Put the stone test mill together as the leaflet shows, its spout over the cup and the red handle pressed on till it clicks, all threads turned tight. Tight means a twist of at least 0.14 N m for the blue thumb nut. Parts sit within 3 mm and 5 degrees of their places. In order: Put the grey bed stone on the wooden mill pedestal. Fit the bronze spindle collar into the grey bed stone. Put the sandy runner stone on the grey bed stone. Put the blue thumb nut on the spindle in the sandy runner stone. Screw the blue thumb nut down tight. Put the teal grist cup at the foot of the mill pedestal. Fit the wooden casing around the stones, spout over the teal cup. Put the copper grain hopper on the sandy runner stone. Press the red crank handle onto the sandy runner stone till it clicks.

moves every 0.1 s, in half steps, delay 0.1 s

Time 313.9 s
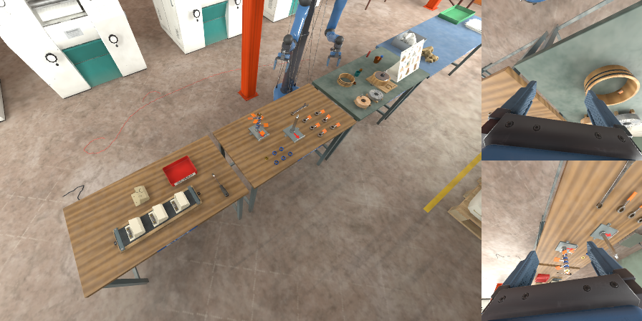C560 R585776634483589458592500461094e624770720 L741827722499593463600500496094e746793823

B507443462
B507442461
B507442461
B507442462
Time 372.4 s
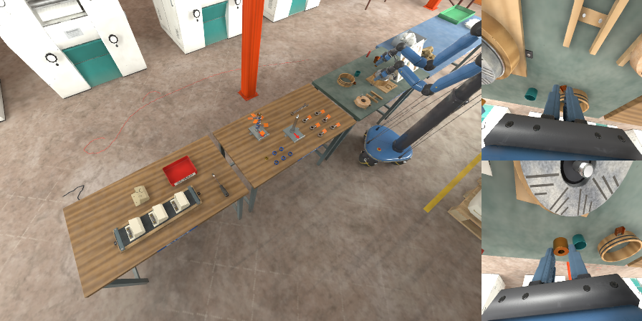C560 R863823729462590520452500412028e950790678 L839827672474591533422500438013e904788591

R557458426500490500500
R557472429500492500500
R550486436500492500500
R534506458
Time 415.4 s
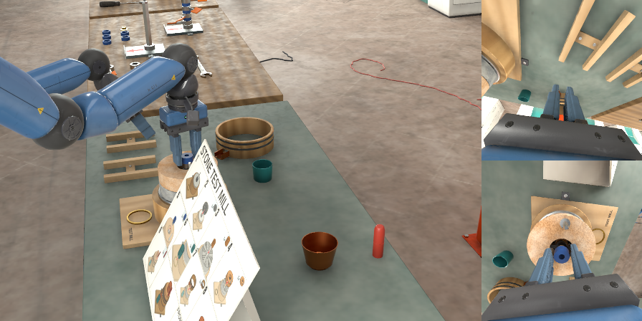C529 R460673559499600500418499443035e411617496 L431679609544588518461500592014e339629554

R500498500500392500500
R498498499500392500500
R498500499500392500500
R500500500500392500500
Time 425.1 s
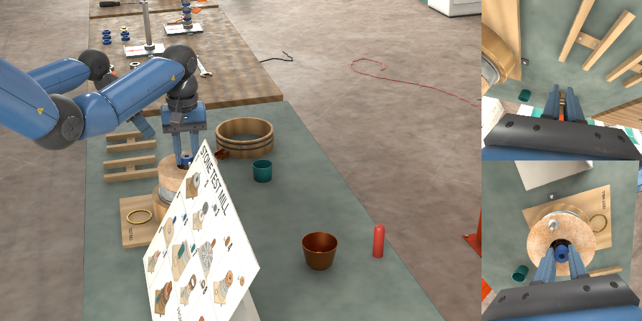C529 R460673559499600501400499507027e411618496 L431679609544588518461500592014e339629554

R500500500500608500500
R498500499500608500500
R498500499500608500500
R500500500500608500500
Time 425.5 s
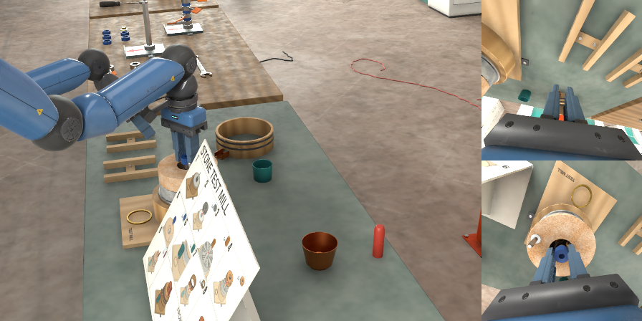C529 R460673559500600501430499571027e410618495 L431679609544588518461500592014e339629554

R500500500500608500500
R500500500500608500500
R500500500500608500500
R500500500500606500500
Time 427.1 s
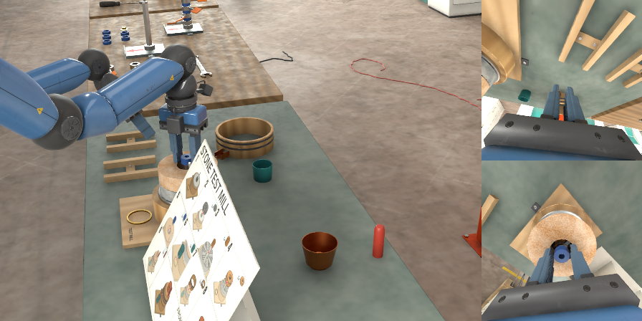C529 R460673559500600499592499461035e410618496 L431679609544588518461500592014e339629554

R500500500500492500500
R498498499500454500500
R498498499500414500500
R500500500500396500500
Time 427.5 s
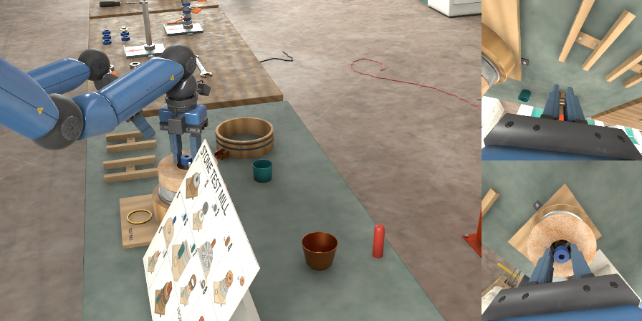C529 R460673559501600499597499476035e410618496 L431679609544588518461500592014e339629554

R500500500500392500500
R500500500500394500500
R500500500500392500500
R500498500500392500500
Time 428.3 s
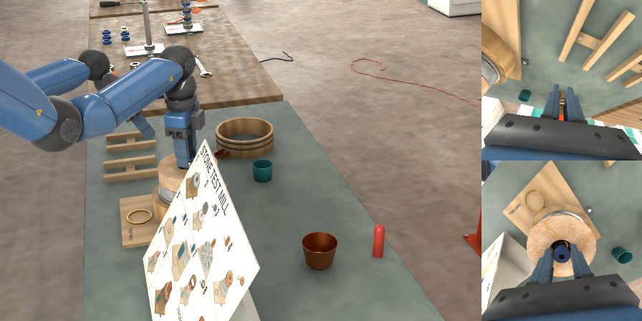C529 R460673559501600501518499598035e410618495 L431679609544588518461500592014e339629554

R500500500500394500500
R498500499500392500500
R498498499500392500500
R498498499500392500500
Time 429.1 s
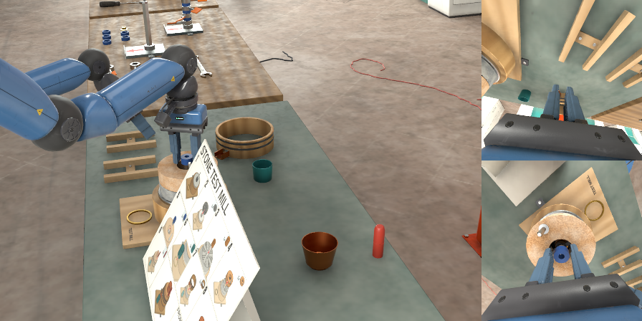C529 R459673559499600501401499511035e411618495 L431679609544588518461500592014e339629554

R500498500500392500500
R501498498500392500500
R500498500501394498500
R498500499501394498500
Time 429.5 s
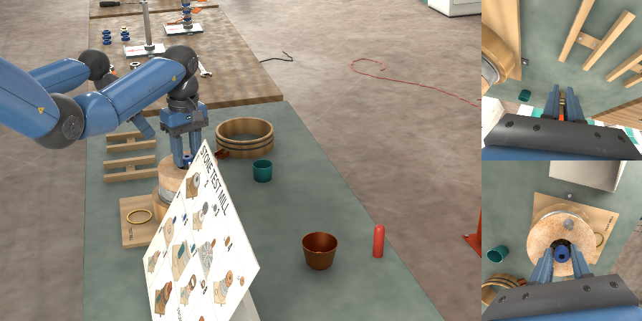C529 R460673559498600500425499434035e411617496 L431679609544588518461500592014e339629554

R498500499500392500500
R500500500500392500500
R500498500500392500500
R500498500500392500500
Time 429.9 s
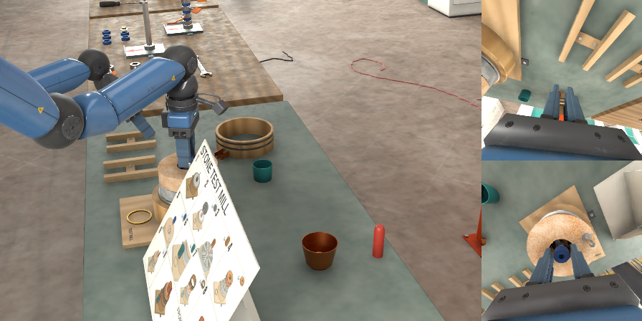C529 R460673559499600499496499400035e411617496 L431679609544588518461500592014e339629554

R500498500500400500500
R500500500500438500500
hold
hold
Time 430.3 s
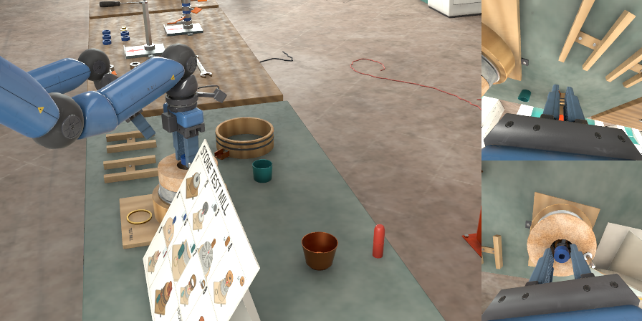C529 R460673559500600499560499420035e411617496 L431679609544588518461500592014e339629554

hold
R500498500500500500465
hold
hold
R498500499
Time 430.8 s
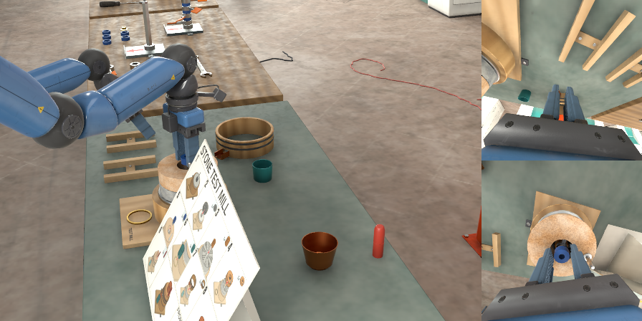C529 R460673559500600499561499421034e411617496 L431679609544588518461500592014e339629554

hold
hold
R498500499500524500500
R498500499500564500500
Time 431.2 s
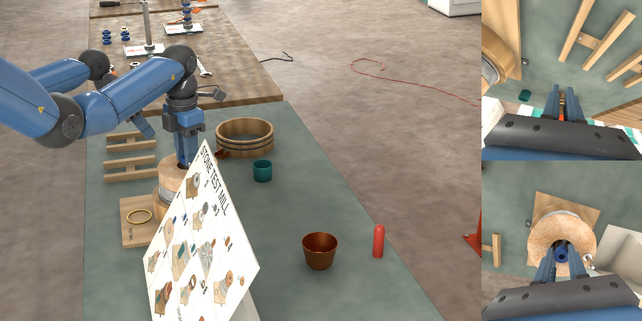C529 R460673559500600499559499419026e411617496 L431679609544588518461500592014e339629554

R498500499500592500500
R498500499500600500500
R498500499500600500500
R498500499500600500500
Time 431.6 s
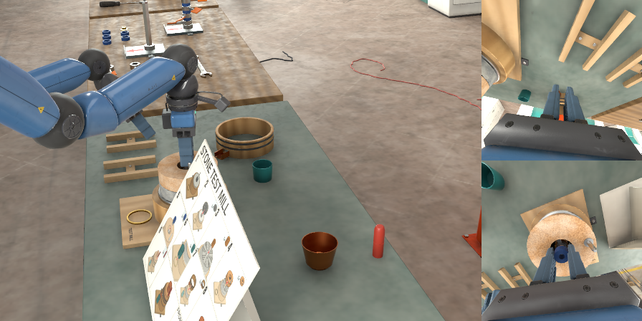C529 R460673559499600499494499400026e411617496 L431679609544588518461500592014e339629554

R498500499500602500500
R498500499500602500500
R498500499500600500500
R498500499500600500500
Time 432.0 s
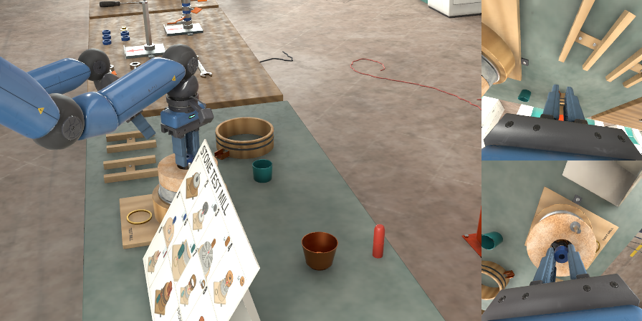C529 R460673559499600500426499432026e411617496 L431679609544588518461500592014e339629554

R500500500500602500500
R500500500500602500500
R500500500500602500500
R500500500500600500500
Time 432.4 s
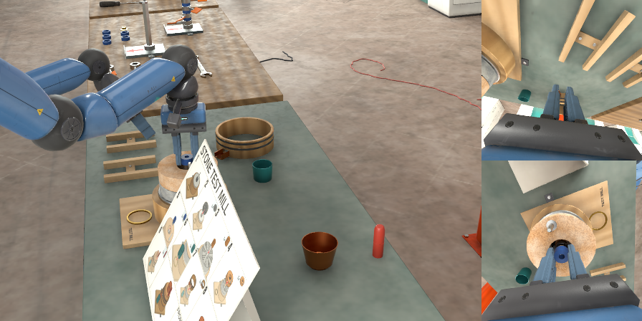C529 R460673559499600501400499503026e411618495 L431679609544588518461500592014e339629554

R500500500500600500500
R500500500500602500500
R500500500500602500500
R500500500500600500500
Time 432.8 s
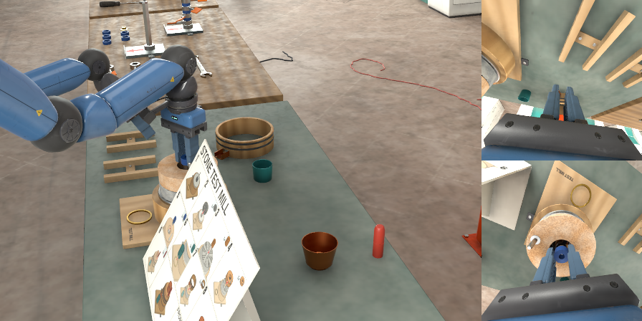C529 R459673559500600501438499578026e410618495 L431679609544588518461500592014e339629554

R500500500500594500500
R500500500500580500500
R500500500500570500500
R500500500499568502500
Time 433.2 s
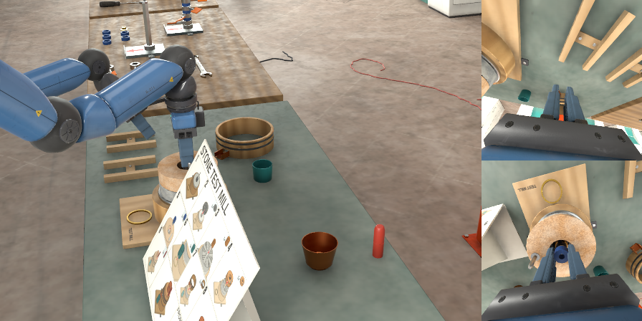C529 R459673559501600501496499600026e410618495 L431679609544588518461500592014e339629554

R500500500499568502500
R500500500500568500500
R500500500500554500500
R500500500500528500500
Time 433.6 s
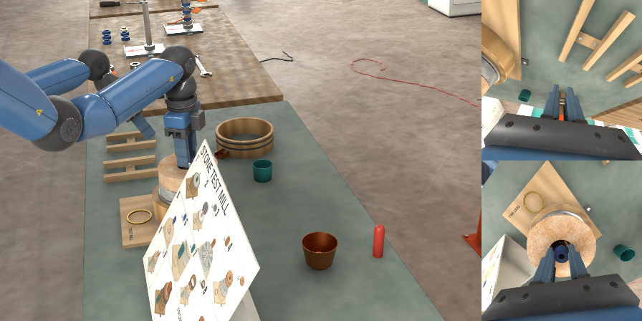C529 R460673559501600500537499593027e410618495 L431679609544588518461500592014e339629554

hold
hold
R500500500500500500510
R500500500500500500508
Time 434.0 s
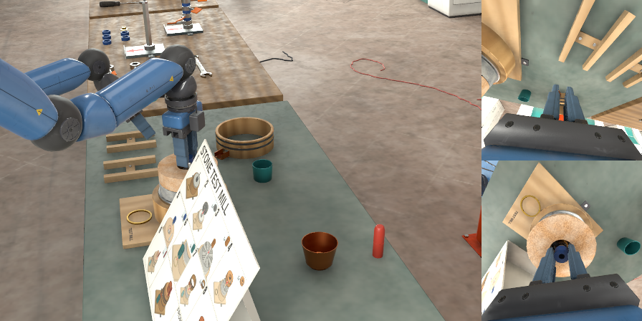C529 R460673559501600500544500590027e410618495 L431679609544588518461500592014e339629554

hold
hold
hold
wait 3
R500474500501498498500
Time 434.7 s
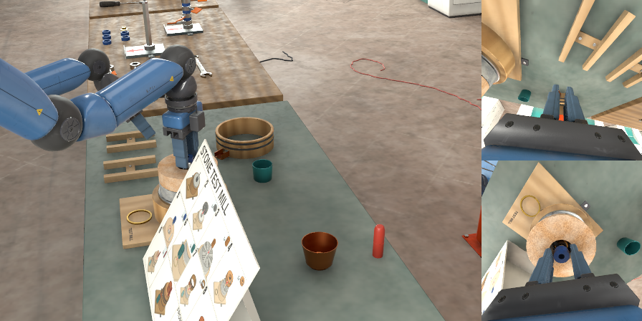C529 R460674559501600500544500590035e410618496 L431679609544588518461500592014e339629554

R501450498503494499500
R514442492505484496500
R528444485508474491500
R541450476509468489500
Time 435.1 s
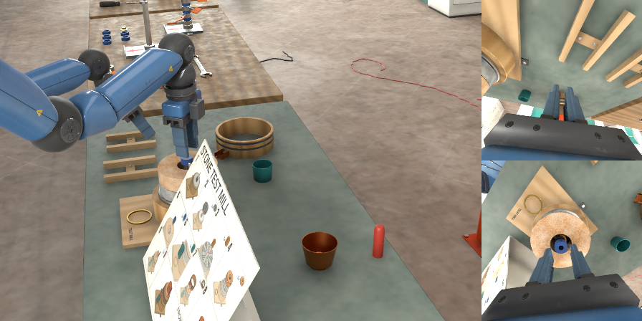C529 R461665558503600502538497592035e410618495 L431679609544588518461500592014e339629554

R550456468508466486500
R552462464507466485500
R550468460505468484500
R551466459505468484500
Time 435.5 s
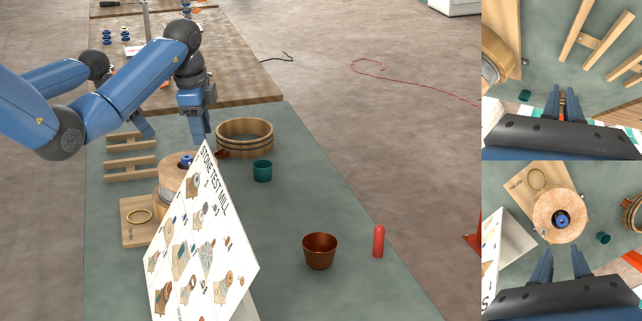C529 R471655552511599511513488598035e413620490 L431679609544588518461500592014e339629554

R550462460503468483500
R550460460502468482500
R550464460500470481500
R552468461498470480500
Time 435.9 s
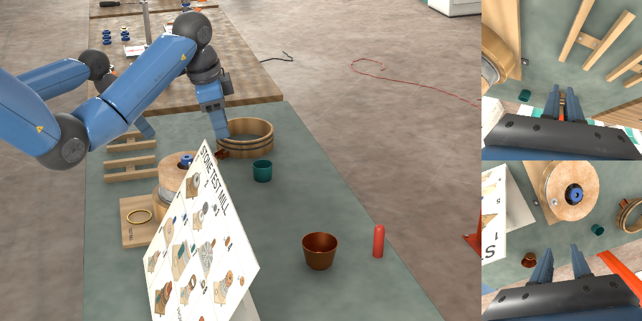C529 R482647543520596517487485598035e415622484 L431679609544588518461500592014e339629554

R555470461496470479500
R556474459496470479500
R555476461496472479500
R549480462494474480500
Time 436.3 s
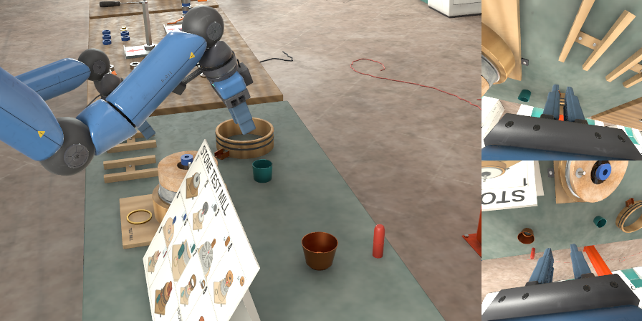C529 R495640534530593522462491592035e419622480 L431679609544588518461500592014e339629554

R543484468494478482500
R526490481497488489500
R508496495499496494500
hold
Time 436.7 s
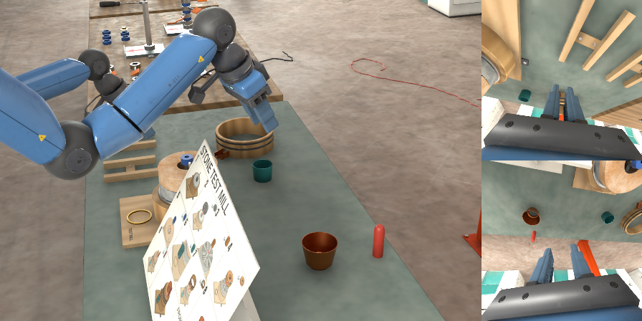C529 R504637527538589524448499585035e421622477 L431679609544588518461500592014e339629554

hold
hold
hold
B501500499
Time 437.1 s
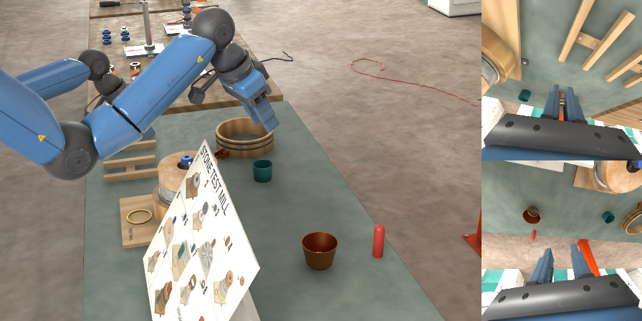C529 R504637528539589524448500585035e421622477 L431679609544588518461500592014e339629554

B504500496
B509500492
B514499487
B519498483
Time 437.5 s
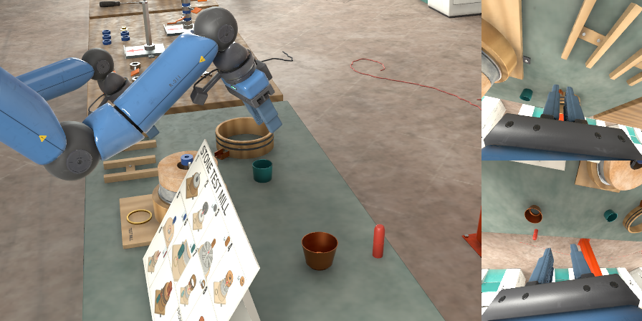C529 R506636526539589523449500586035e422622477 L435679609545588518463500593014e341629555

B523498480
B526498478
R503502499 B527498475
B529498473
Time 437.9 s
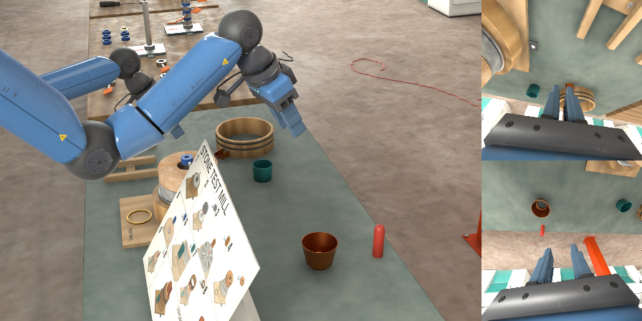C529 R518637520540589520455500589035e430622476 L453679608546588515469500595014e354629559

B530498472
B530498473
B529497474
B528497475
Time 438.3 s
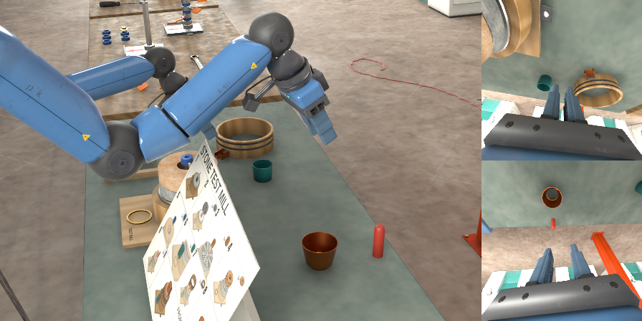C529 R532637511542589517462500593035e440622475 L474679604547588511477500597014e372629564

B525498477
B522499479
B519499483
B515499487
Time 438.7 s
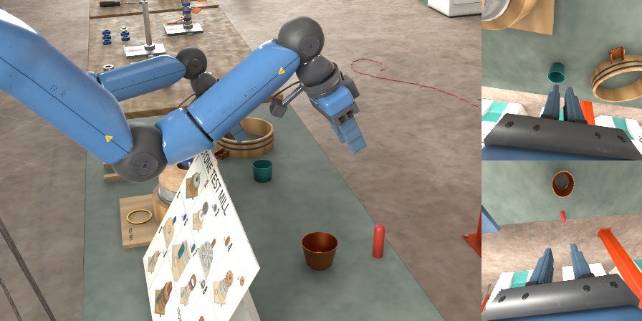C529 R543637503543589514469500595035e449622473 L492680599547588507484500599014e387629567

B510499491
B505500495
hold
hold
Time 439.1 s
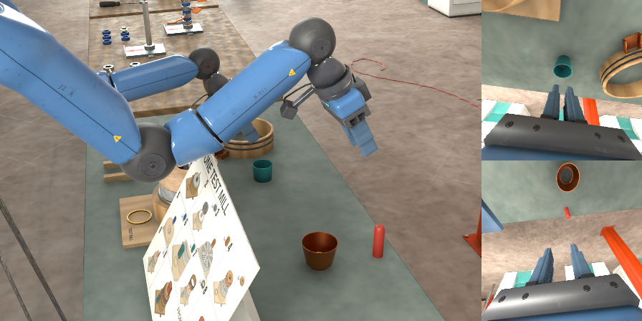C529 R547637500543589513471500596035e453622472 L498680598547588506486500599014e394629568

hold
hold
hold
hold
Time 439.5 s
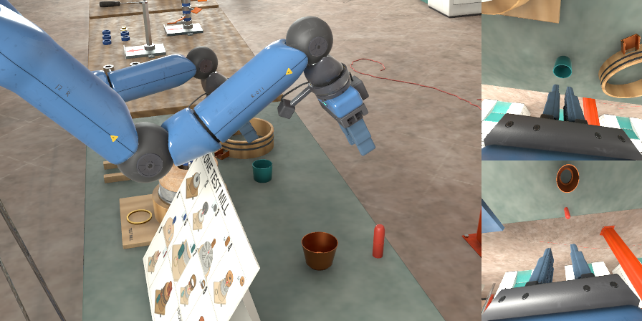C529 R546637500543589513471500596035e453622472 L497679598548588506486500599014e394629568

L501526498500500500540
L501550496500500500540
L502556499500500500540
L504550501501500498540
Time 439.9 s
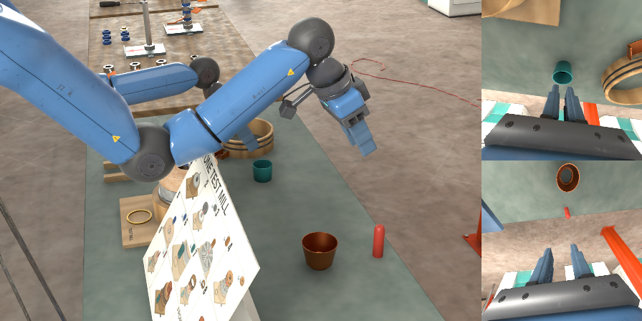C529 R546637500543589513471500596035e453622472 L498687597547588506486500599022e394629568

L504530501501500498540
L500508500500500500529
L500500500
hold
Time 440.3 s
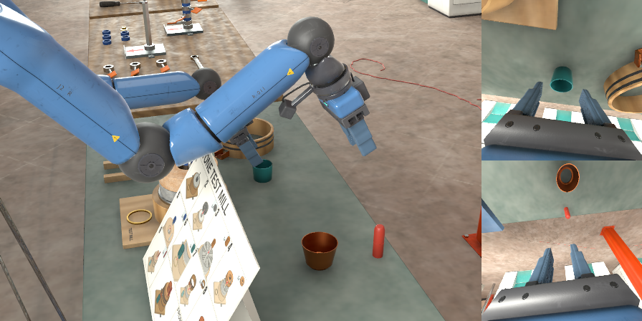C529 R546637500543589513471500596035e453622472 L498692598548588506486500599072e395628568

hold
L498498499
hold
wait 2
L508516500
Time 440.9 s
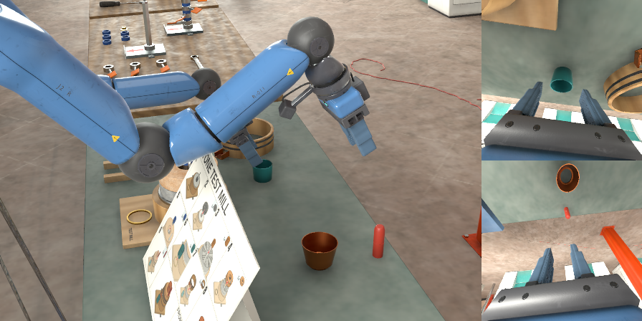C529 R546637500543589513471500596035e453622472 L498692598548588506486500599072e395628568

L516534501502500501500
L522540502
L522538502
L516528501
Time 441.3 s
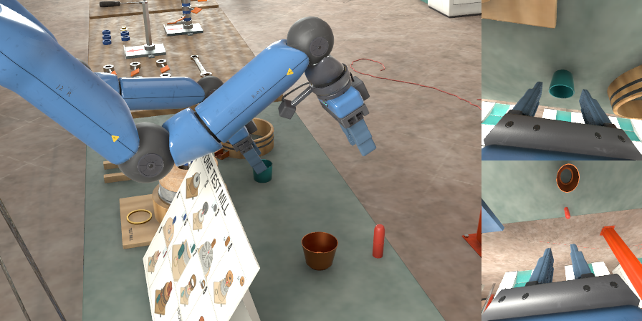C529 R546637500543589513471500596035e453622472 L501698598548588507486499599072e401625569

L510518501
L504508501
hold
hold
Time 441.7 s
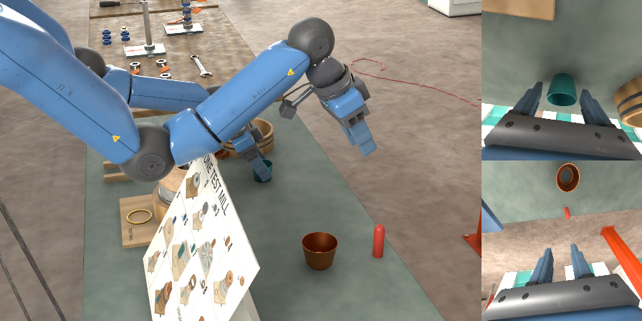C529 R546637500543589513471500596035e453622472 L504703598548588507486499599072e406620571

L500498500500500500474
L500500500
hold
hold
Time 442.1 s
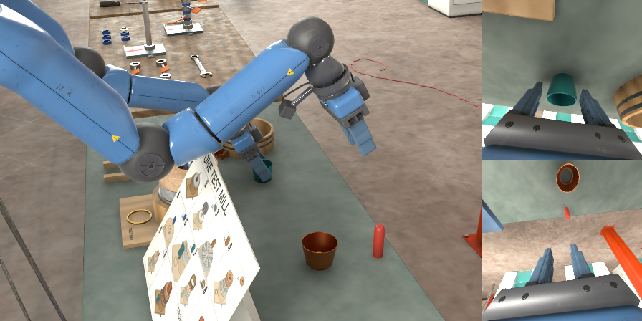C529 R546637500543589513471500596035e453622472 L504703598548588507486499599072e406620571

hold
hold
hold
hold
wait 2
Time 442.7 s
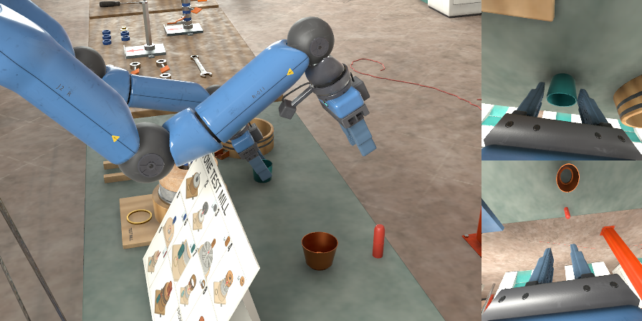C529 R546637500543589513471500596035e453622472 L504703598548588507486499599057e406620571

hold
hold
L500500500500500500496
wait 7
L498500499
hold
hold
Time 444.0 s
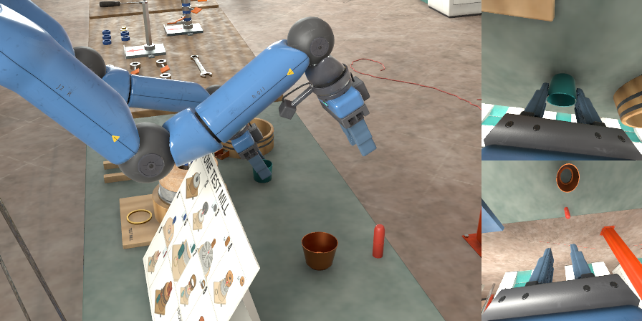C529 R546637500543589513471500596035e453622472 L504703598548588507486499599050e406620571

hold
L498482499
L490462499
L468454495500502500500
L445454490500504500500
